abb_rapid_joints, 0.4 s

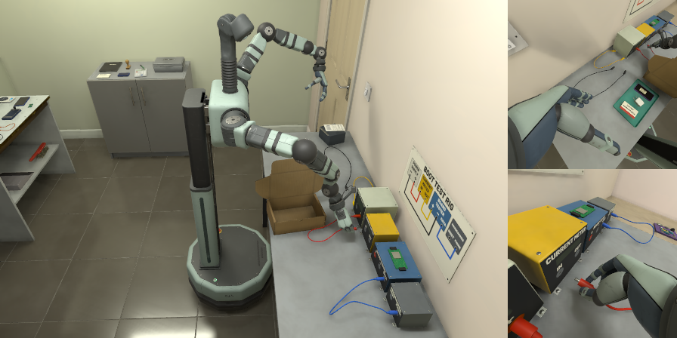R joints 97 37 37 86 50 30 65, 554 -389 54, 50 12 -86, -1 -99 -15, 3, tips 13 28 104, 13 51 105, 6 37 56, -8 35 50. L joints 150 28 0 88 -8 -66 -1, 473 250 372, -61 -42 -68, -79 23 57, 81, tips 13 10 103, 18 -89 104, 3 -89 105, -11 -90 102. Torso joints 807. Base. Camera 109 -1403 1150, 3 80 -60, 100 -4 -1
T_ROB_R: MoveAbsJ [96.9,37.0,36.7,86.1,49.7,30.3,64.9], vmax, fine, tool0;
T_ROB_R: g_MoveTo 3.2;
T_ROB_R: Set_thumb [12.9,28.2,104.0];
T_ROB_R: Set_index [13.4,50.8,104.7];
T_ROB_R: Set_middle [5.6,37.3,56.3];
T_ROB_R: Set_ring [-8.3,34.8,49.7];
T_ROB_L: MoveAbsJ [150.4,27.5,0.1,88.3,-8.5,-66.0,-0.6], vmax, fine, tool0;
T_ROB_L: g_MoveTo 80.6;
T_ROB_L: Set_thumb [12.6,10.3,103.3];
T_ROB_L: Set_index [17.7,-89.0,104.3];
T_ROB_L: Set_middle [3.3,-89.5,105.3];
T_ROB_L: Set_ring [-10.6,-90.1,102.1];
Set_torso [807.3];
Set_base [0.0,0.0,0.0];

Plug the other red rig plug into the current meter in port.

T_ROB_R: MoveAbsJ [94.9,34.7,37.1,81.0,48.2,28.0,63.2], vmax, fine, tool0;
T_ROB_R: g_MoveTo 0.0;
T_ROB_R: Set_thumb [13.1,30.8,103.4];
T_ROB_R: Set_index [13.7,48.1,103.9];
T_ROB_R: Set_middle [5.6,37.4,56.4];
T_ROB_R: Set_ring [-8.3,34.8,49.3];
T_ROB_L: MoveAbsJ [150.5,27.5,0.1,88.4,-8.5,-66.0,-0.6], vmax, fine, tool0;
